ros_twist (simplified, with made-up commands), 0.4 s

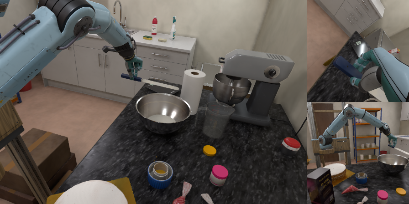R 456 664 190, 15 0 -99, 3 100 1, 18, tips 15 29 124, 24 63 125, 7 63 126, -10 43 56, -22 42 51. Camera 728 -264 617, -14 85 -51, 98 21 8

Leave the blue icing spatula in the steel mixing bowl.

twist: {linear: {x: 0.065, y: -0.206, z: -0.006}, angular: {x: 0.00, y: 0.14, z: 0.00}}
gripper: {position: 0.004}
thumb: {thumb_x: 0.000, thumb_y: 0.000, thumb_z: 0.000}
index: {index_x: 0.000, index_y: 0.000, index_z: 0.000}
middle: {middle_x: 0.000, middle_y: 0.000, middle_z: 0.000}
ring: {ring_x: 0.000, ring_y: 0.000, ring_z: 0.000}
little: {little_x: 0.000, little_y: 0.000, little_z: 0.000}
